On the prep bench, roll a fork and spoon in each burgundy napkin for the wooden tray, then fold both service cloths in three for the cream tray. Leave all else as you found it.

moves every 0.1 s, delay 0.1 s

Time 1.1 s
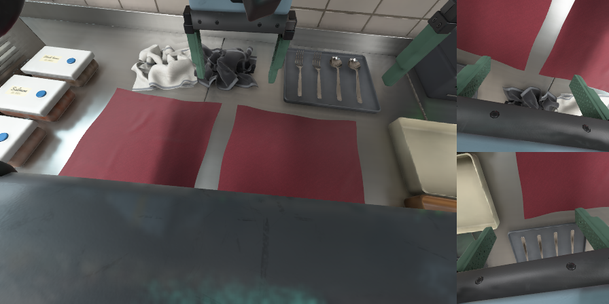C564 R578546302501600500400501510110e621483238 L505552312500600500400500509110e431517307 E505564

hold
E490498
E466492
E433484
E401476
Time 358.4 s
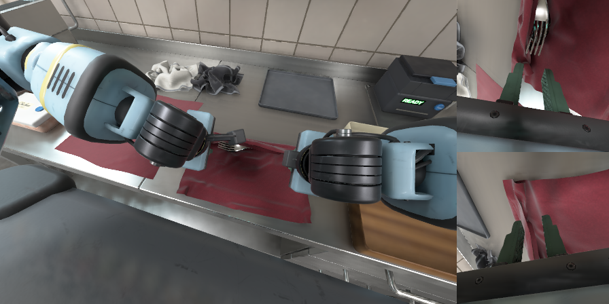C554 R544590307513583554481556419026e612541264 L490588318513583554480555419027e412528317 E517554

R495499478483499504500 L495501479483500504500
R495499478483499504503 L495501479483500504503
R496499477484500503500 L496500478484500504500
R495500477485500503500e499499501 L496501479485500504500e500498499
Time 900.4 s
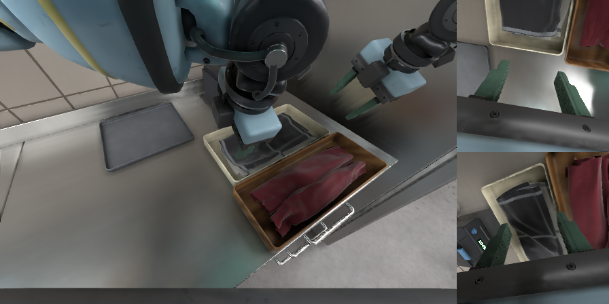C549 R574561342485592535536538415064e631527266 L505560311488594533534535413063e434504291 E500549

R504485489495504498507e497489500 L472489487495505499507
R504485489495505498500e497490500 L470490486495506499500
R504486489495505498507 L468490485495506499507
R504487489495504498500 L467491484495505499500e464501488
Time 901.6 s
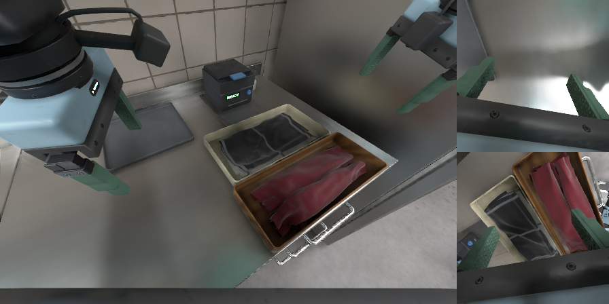C549 R578543327496598518521518404100e629517264 L464549290498599515512515402100e390508276 E500549

R501499499500501500500
hold
hold
hold
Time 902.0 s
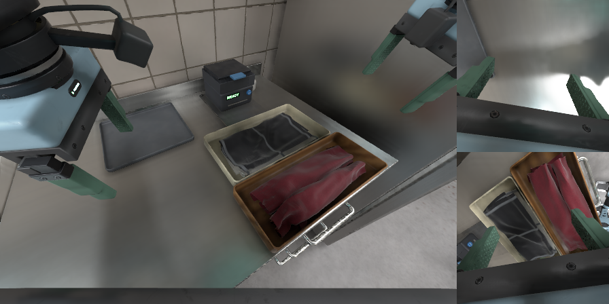C549 R579542327497598517520518404100e628516264 L462549289498599514511514402100e387509274 E500549

hold
hold
hold
hold
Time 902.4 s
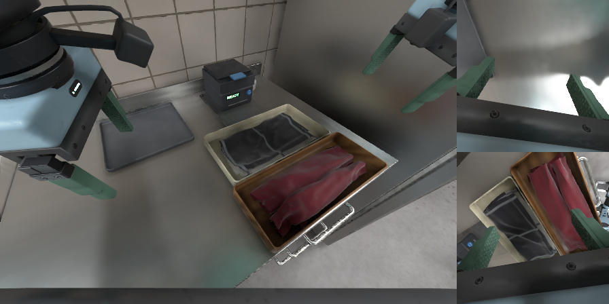C549 R579542327497598517520518404100e629516264 L462549289498599514511514402100e387509274 E500549

hold
hold
hold
hold
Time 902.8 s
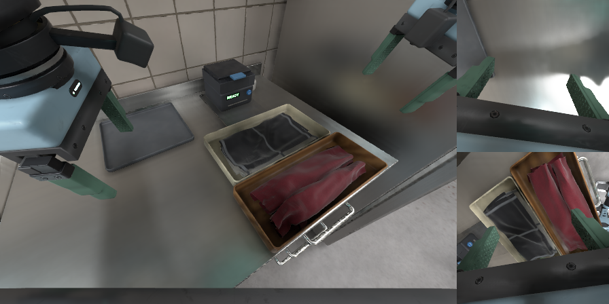C549 R579542327497598517520518404100e629516264 L462549289498599514511514402100e387509274 E500549

done
